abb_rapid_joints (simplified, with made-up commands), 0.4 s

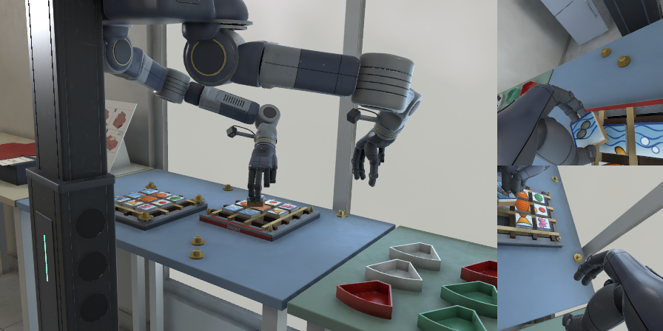R joints 57 83 -99 75 114 -53 -53, 545 -249 174, 0 -1 -100, 50 87 -1, 50, tips 15 14 125, 24 78 125, 7 79 126, -10 40 66, -21 39 60. L joints 18 70 -100 62 120 -78 -106, 416 12 89, -6 -8 -99, 78 62 -10, 41, tips 15 -18 124, 24 -74 125, 7 -74 125, -10 -42 56, -22 -41 51. Torso joints 650. Base. Camera -534 -953 491, 67 71 -23, 73 -68 2
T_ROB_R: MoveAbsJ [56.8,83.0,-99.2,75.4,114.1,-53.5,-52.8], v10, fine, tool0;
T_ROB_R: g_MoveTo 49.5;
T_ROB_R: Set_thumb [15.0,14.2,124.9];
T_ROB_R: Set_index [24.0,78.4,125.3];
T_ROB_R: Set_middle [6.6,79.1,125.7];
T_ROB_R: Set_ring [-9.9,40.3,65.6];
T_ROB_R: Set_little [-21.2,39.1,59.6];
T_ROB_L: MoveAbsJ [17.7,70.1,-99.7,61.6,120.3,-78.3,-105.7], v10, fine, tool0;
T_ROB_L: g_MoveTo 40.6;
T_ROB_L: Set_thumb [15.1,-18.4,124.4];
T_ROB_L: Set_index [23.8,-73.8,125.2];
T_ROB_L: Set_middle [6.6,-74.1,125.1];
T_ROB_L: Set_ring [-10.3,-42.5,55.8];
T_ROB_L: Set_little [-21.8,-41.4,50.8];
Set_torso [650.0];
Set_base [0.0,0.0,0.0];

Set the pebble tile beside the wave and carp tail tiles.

T_ROB_R: MoveAbsJ [56.8,82.9,-99.2,75.5,114.1,-53.4,-52.8], v10, fine, tool0;
T_ROB_R: g_MoveTo 49.9;
T_ROB_R: Set_thumb [14.3,13.8,124.9];
T_ROB_R: Set_index [24.0,79.1,125.3];
T_ROB_R: Set_ring [-10.0,40.5,65.6];
T_ROB_R: Set_little [-20.8,39.0,60.0];
T_ROB_L: MoveAbsJ [-0.2,69.9,-97.8,42.1,120.0,-92.1,-130.9], v200, fine, tool0;
T_ROB_L: g_MoveTo 25.8;
T_ROB_L: Set_thumb [15.9,-27.2,122.7];
T_ROB_L: Set_index [23.1,-69.6,124.7];
T_ROB_L: Set_middle [6.4,-70.7,124.3];
T_ROB_L: Set_ring [-10.1,-42.4,55.8];
T_ROB_L: Set_little [-21.4,-41.4,50.8];
Set_torso [651.0];
Set_base [0.0,-0.1,0.0];
